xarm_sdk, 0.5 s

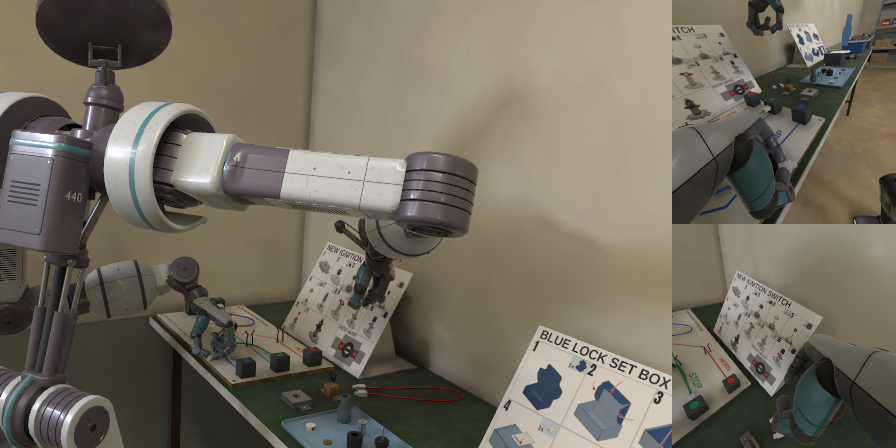R 496 -395 1008, -5 32 -95, 99 -12 -9, 11, tips 24 36 134, 26 80 135, 9 54 93. L 444 -11 810, -38 -14 -91, -31 95 -2, 0, tips 25 -42 132, 27 -71 135, 8 -54 81. Base. Camera -975 -980 1481, 90 41 -17, 42 -91 6
right.set_servo_cartesian([496.2, -394.7, 1008.4, -174.7, -18.3, 81.5])
right.set_gripper_position(77)
right.move_thumb(24.5, 36.1, 133.6)
right.move_index(25.9, 80.3, 135.2)
right.move_middle(8.7, 54.3, 92.9)
left.set_servo_cartesian([444.1, -11.2, 810.2, -178.8, -24.1, -162.5])
left.set_gripper_position(3)
left.move_thumb(25.2, -41.6, 131.9)
left.move_index(27.2, -71.1, 135.2)
left.move_middle(8.5, -53.9, 81.3)
base.move(0.0, 0.0, 0.0)

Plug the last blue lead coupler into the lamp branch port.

right.set_servo_cartesian([496.4, -394.8, 1007.9, -174.7, -18.3, 81.5])
right.set_gripper_position(78)
right.move_thumb(24.4, 36.1, 133.7)
right.move_index(25.7, 80.6, 135.0)
right.move_middle(8.0, 54.0, 92.8)
left.set_servo_cartesian([441.8, -16.1, 818.6, -178.9, -24.1, -159.8])
left.set_gripper_position(1)
left.move_thumb(26.2, -57.8, 125.2)
left.move_index(30.2, -56.3, 126.4)
left.move_middle(8.5, -56.0, 79.8)
base.move(0.1, 0.1, 0.0)
